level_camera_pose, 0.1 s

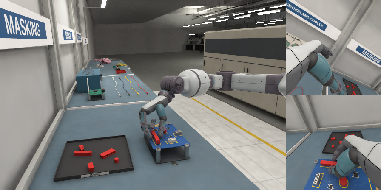R 35 359 748, 9 76 -64, -99 0 -14, 10, tips 22 36 153, 23 80 155, 9 54 90. L 247 77 249, -59 34 73, 81 26 53, 119, tips 21 13 152, 30 -130 154, 6 -130 154. Base. Camera 434, -1 26 97, 100 3 0
R509590437509576436401500486010t500500500i500500500m500500500 L562519312441534573581526553119t500500500i500500500m500500500 B500500500

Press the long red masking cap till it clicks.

R509588437509576436401500486013t499498500i499502500m500500503
